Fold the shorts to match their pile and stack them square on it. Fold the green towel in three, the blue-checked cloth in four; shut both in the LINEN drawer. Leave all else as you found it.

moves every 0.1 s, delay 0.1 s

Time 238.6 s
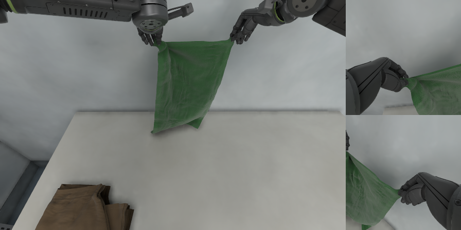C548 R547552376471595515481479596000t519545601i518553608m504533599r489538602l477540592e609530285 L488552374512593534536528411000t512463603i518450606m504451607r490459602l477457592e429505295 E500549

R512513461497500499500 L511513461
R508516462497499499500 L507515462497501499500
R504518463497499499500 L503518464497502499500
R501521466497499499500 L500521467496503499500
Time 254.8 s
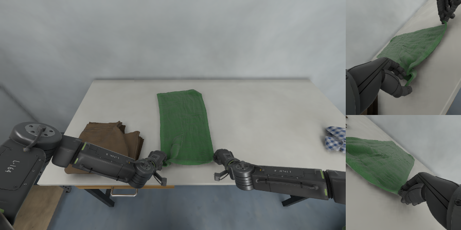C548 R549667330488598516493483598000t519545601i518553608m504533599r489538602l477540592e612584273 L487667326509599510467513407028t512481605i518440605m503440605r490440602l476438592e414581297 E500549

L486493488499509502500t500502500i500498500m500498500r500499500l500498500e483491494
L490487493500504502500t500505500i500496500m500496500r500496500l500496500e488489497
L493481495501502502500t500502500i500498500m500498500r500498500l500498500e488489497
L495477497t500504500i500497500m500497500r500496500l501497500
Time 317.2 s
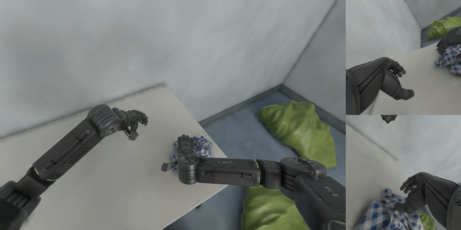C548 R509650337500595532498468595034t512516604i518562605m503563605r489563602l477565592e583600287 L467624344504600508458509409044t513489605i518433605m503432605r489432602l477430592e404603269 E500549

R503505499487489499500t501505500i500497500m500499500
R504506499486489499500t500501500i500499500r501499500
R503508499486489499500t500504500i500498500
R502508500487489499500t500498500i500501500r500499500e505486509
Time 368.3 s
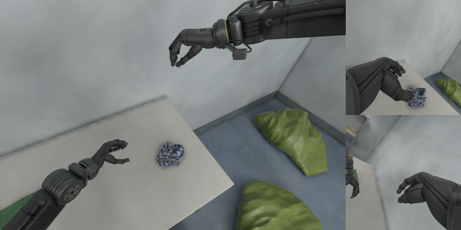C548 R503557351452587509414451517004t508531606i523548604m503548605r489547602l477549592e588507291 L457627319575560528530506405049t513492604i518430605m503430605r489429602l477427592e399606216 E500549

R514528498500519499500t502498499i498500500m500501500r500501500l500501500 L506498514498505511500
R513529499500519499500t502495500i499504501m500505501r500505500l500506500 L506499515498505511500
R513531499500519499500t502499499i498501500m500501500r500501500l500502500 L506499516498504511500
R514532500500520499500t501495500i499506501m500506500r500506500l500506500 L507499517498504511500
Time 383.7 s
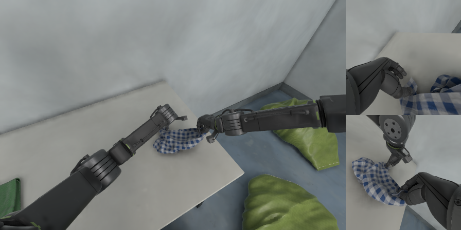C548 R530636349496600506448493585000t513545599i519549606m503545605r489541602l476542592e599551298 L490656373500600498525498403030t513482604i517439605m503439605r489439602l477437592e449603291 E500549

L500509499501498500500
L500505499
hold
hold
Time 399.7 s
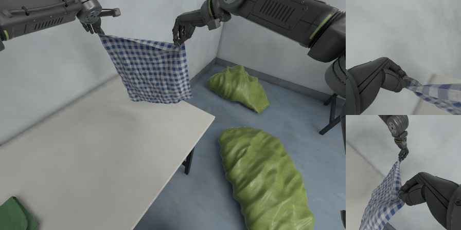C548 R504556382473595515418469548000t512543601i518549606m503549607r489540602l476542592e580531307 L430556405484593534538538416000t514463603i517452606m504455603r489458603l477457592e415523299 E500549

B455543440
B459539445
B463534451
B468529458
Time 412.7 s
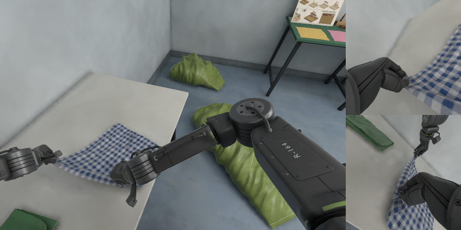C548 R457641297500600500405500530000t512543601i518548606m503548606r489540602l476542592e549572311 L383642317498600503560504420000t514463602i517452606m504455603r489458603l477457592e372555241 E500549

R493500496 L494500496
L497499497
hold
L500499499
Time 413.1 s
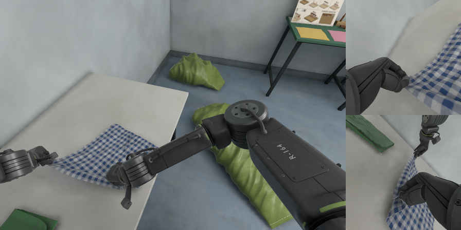C548 R455642296500600500405500530000t512543601i518548606m503548606r489540602l476542592e546573310 L381642316498600503560504420000t514463602i517452606m504455603r489458603l477457592e372555239 E500549

hold
hold
hold
R501500499
R501500500
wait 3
R502499497 L502499496
R504499494 L503499492
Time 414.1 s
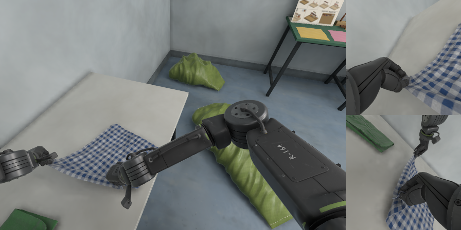C548 R455642296500600500405500530000t512543601i518548606m503548606r489540602l476542592e546573310 L381642316498600503560504420000t514463602i517452606m504455603r489458603l477457592e372555239 E500549

R505499490 L504499487
R507500487 L505499483
R507500485 L506499481
R508500485e502501500 L507499481
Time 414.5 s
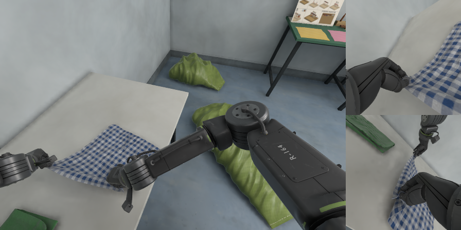C548 R456642294500600500405500530000t512543601i518548606m503548606r489540602l476542592e547574310 L382642312497600503560504420000t514463602i517452606m504455603r489458603l477457592e372554236 E500549

R509499485 L508499482
R509499486 L508499482
R510500485 L509499482
R510500484 L509500482
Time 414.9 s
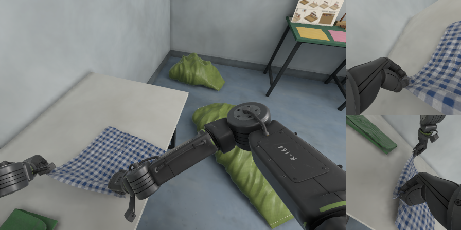C548 R459642289500600500405500530000t512543601i518548606m503548606r489540602l476542592e548575310 L384642306497600503560504420000t514463602i517452606m504455603r489458603l477457592e372554231 E500549

R510500484 L510500483
R510500484 L510500483e500496495
R511500484 L510500484
R512500484 L511500484
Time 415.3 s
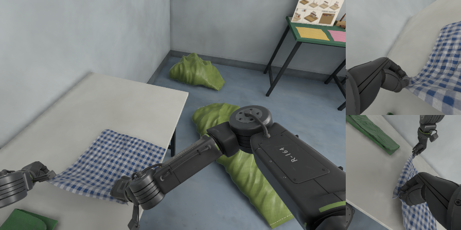C548 R462642284500600500405500530000t512543601i518548606m503548606r489540602l476542592e550577309 L387642301497600503560504420000t514463602i517452606m504455603r489458603l477457592e372553228 E500549

R511500485 L511500486
R510500487 L511500487
R508501490 L508500490
R507501492 L506500492
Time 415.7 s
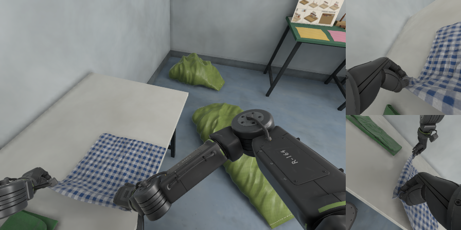C548 R465642279500600500405500530000t512543601i518548606m503548606r489540602l476542592e552580308 L390643296497600503560504420000t514463602i517452606m504455603r489458603l477457592e373552226 E500549

R504500495
hold
hold
hold
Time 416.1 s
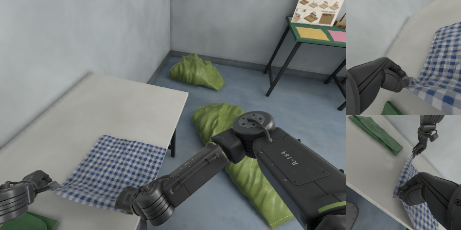C548 R467643277500600500405500530000t512543601i518548606m503548606r489540602l476542592e553581308 L392643294497600503560504420000t514463602i517452606m504455603r489458603l477457592e373552226 E500549

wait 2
B499500499
hold
B497499500
B495498500
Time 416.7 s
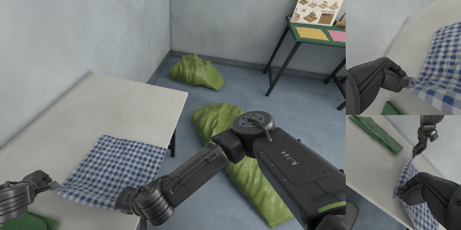C548 R467643277500600500405500530000t512543601i518548606m503548606r489540602l476542592e553581308 L392643294497600503560504420000t514463602i517452606m504455603r489458603l477457592e373552226 E500549

B493496500
L502498498 B493496500
B492495500
B492495500
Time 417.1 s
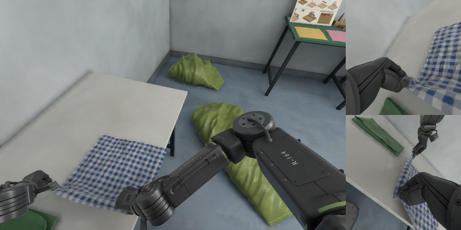C548 R467642277500600500405500530000t512543601i518548606m503548606r489540602l476542592e553581309 L392643294497600503560504420000t514463602i517452606m504455603r489458603l477457592e372552226 E500549

B491495500
B491495500
B491495500
B492496500
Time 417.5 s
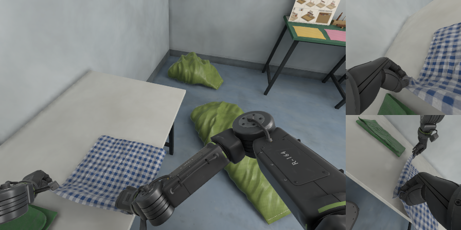C548 R467643277500600500405500530000t512543601i518548606m503548606r489540602l476542592e553581308 L392643294498600503560504420000t514463602i517452606m504455603r489458603l477457592e372552226 E500549

B493497500
B495497500
B496497500
B497498500
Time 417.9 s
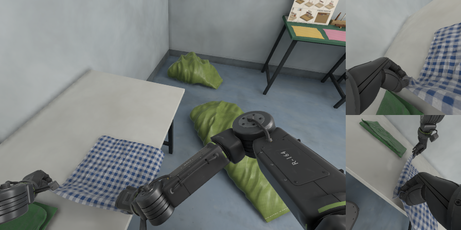C548 R467643277500600500405500530000t512543601i518548606m503548606r489540602l476542592e553581309 L392643294498600503560504420000t514463602i517452606m504455603r489458603l477457592e373552226 E500549

hold
hold
B499500500
R501500499 B498499500
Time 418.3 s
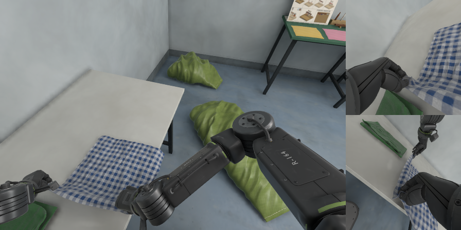C548 R467643277500600500405500530000t512543601i518548606m503548606r489540602l476542592e553581308 L392643294497600503560504420000t514463602i517452606m504455603r489458603l477457592e372552226 E500549

hold
B497499500
B496498500
B496497500
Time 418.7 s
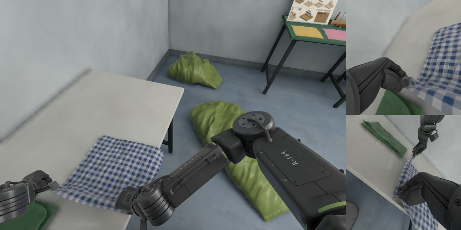C548 R467643277500600500405500530000t512543601i518548606m503548606r489540602l476542592e553581308 L392643294497600503560504420000t514463602i517452606m504455603r489458603l477457592e373552226 E500549

B496498500
B496498500
B496497500
B496497500
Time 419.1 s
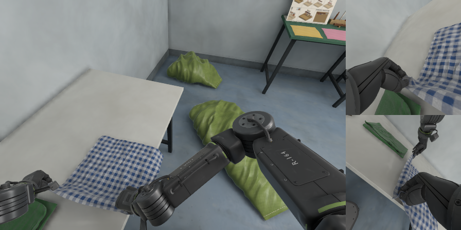C548 R467643277500600500405500530000t512543601i518548606m503548606r489540602l476542592e553581308 L392643294497600503560504420000t514463602i517452606m504455603r489458603l477457592e372552226 E500549

B495498500
B495498500
B496498500
B496498500
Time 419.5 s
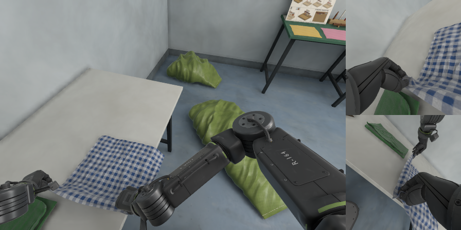C548 R467643277500600500405500530000t512543601i518548606m503548606r489540602l476542592e553581308 L392643294497600503560504420000t514463602i517452606m504455603r489458603l477457592e373552226 E500549

B497498500
B497498500
hold
B498499500
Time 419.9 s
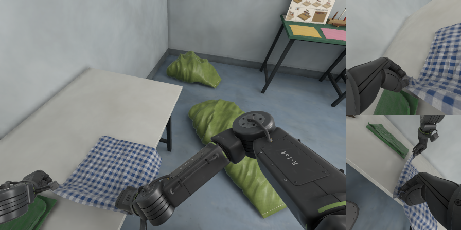C548 R467643277500600500405500530000t512543601i518548606m503548606r489540602l476542592e553581308 L392643294497600503560504420000t514463602i517452606m504455603r489458603l477457592e373552226 E500549

hold
hold
hold
hold
hold
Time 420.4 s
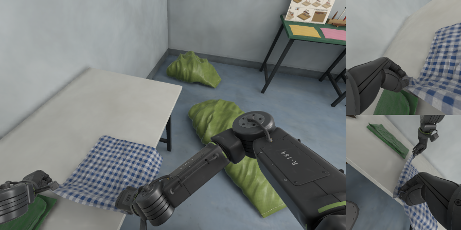C548 R467643277500600500405500530000t512543601i518548606m503548606r489540602l476542592e553581308 L392643294497600503560504420000t514463602i517452606m504455603r489458603l477457592e373552226 E500549

hold
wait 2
R498499499 L498499499
R495499499 L495499500
R490499499 L490499500
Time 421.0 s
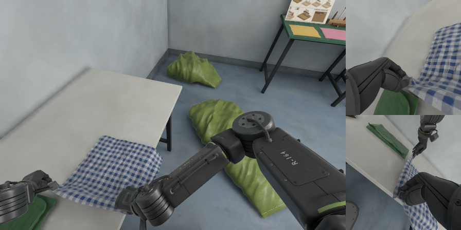C548 R466643277500600500405500530000t512543601i518548606m503548606r489540602l476542592e553581308 L391643294497600503560504420000t514463602i517452606m504455603r489458603l477457592e373552226 E500549

R487499499 L487499501
R484499500 L485499501
R484499500 L484498501
R484499500 L484498501
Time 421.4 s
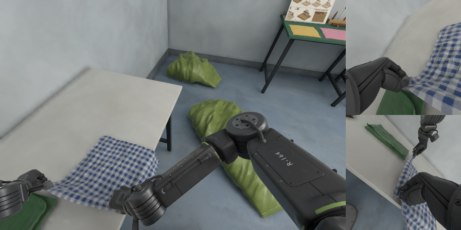C548 R461642277500600500405500530000t512543601i518548606m503548606r489540602l476542592e549581308 L387643295498600503560504420000t514463602i517452606m504455603r489458603l477457592e373552224 E500549

R484499499e487506496 L484498501
R484499499e488509494 L485499501
R485499500e489511493 L485499500
R486499499e490511493 L486499500
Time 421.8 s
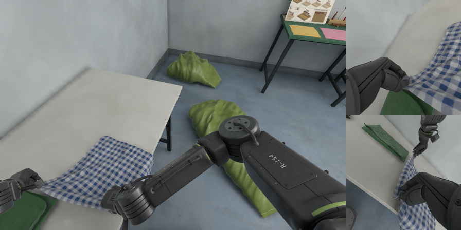C548 R456642277500600500405500530000t512543601i518548606m503548606r489540602l476542592e544583306 L381642295498600503560504420000t514463602i517452606m504455603r489458603l477457592e373551222 E500549

R488499499e492511493 L488499500
R491499500e494511493 L491499501
R494499500e496510494 L494499500
R497500500 L497499500
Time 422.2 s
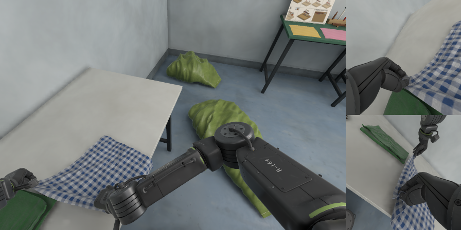C548 R451642277500600500405500530000t512543601i518548606m503548606r489540602l476542592e541586304 L377642296498600503560504420000t514463602i517452606m504455603r489458603l477457592e374550221 E500549

R499500499
hold
hold
hold
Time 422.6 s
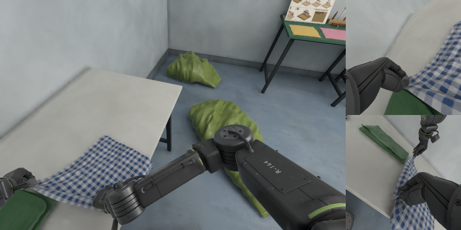C548 R450642277500600500405500530000t512543601i518548606m503548606r489540602l476542592e541588303 L376642296497600503560504420000t514463602i517452606m504455603r489458603l477457592e374550221 E500549

hold
hold
hold
R501497498e499503498 L501496497
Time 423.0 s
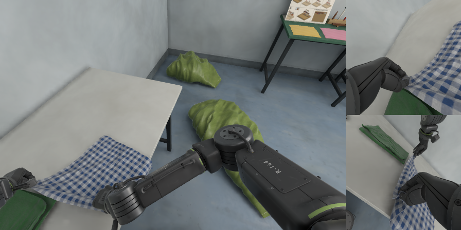C548 R450642277500600500405500530000t512543601i518548606m503548606r489540602l476542592e541588303 L376642296497600503560504420000t514463602i517452606m504455603r489458603l477457592e374550221 E500549

R501494496e500506496 L501494495
R502491493e501508495 L502491493
R503489491e500506496 L503488492
R504488491e499500500 L504487492
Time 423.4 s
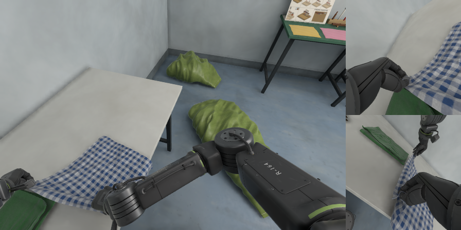C548 R451640276500600500405500530000t512543601i518548606m503548606r489540602l476542592e542590302 L376640294497600503560504420000t514463602i517452606m504455603r489458603l477457592e374550219 E500549

R505487492e498494503 L504487492
R506487493e498492504 L505488493
R507488494e500493504 L506487493
R508488494 L508488494
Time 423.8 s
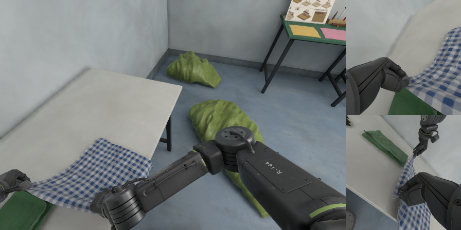C548 R452636274500600500405500530000t512543601i518548606m503548606r489540602l476542592e542589303 L378636292497600503560504420000t514463602i517452606m504455603r489458603l477457592e375548215 E500549

R509488494 L509488494
R510488494 L510488494
R510489495 L510489494
R510491495500500499500 L510490495
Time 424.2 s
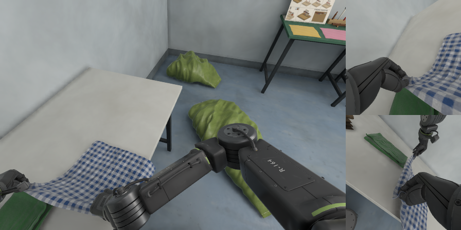C548 R455632272499600500405499530000t512543601i518548606m503548606r489540602l476542592e543587304 L380632290497600503560504420000t514463602i517452606m504455603r489458603l477457592e376546211 E500549

R509492495 L510491496
R508494496 L508493496
R506495497 L506495496
R504497498
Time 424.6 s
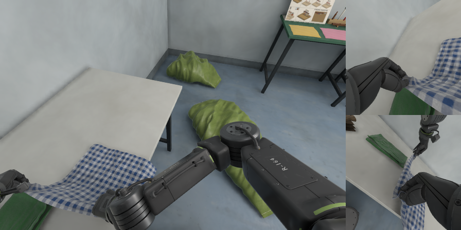C548 R458629271500600500405500530000t512543601i518548606m503548606r489540602l476542592e544586305 L383629289497600503560504420000t514463602i517452606m504455603r489458603l477457592e377545209 E500549

hold
hold
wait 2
R502500501499500502500 L503499502
R504500503498501505500 L504499504500499500500
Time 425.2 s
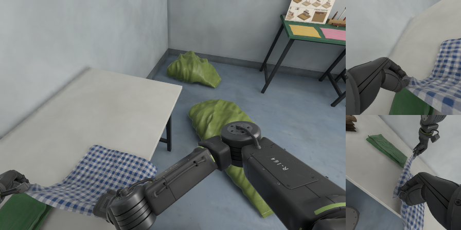C548 R458629271500600500405500530000t512543601i518548606m503548606r489540602l476542592e545586305 L384629289497600503560504420000t514463602i517452606m504455603r489458603l477457592e377545209 E500549

R506501505495501508500 L506499507
R507501507494501510500 L507499510501498500500
R508502509493501512500 L507499511
R508502510493502512500 L507500512501498501500
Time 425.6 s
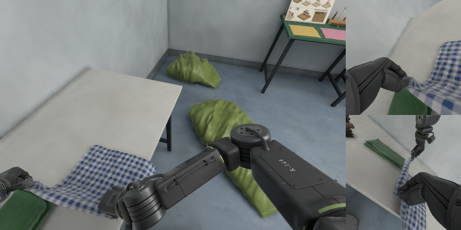C548 R459629272493600495405495531000t512543601i518548606m503548606r489540602l476542592e551588304 L385629291498600503561504421000t514463602i517452606m504455603r489458603l477457592e376546212 E500549

R508503510492502512500 L507500512
R508503511493501512500 L508500512500498501500
R508503511493501513500t502505498 L508500512500498500500
R508503511493501513500 L508500512501498500500
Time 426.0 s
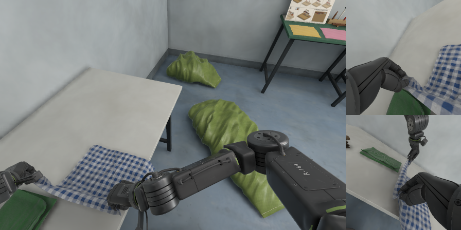C548 R461630276477596485408483534000t512542601i518548606m503548606r489540602l476542592e563591302 L387629296497600503563505423000t514463602i517452606m504455603r489458603l477457592e374548217 E500549

R508503511492502512500m500494497 L508500512501498501500
R508503511492503512500i499489496e524504490 L508500512
R508503511492504511500 L508500513500499502500
R509503511492504511500 L508500513500499502500
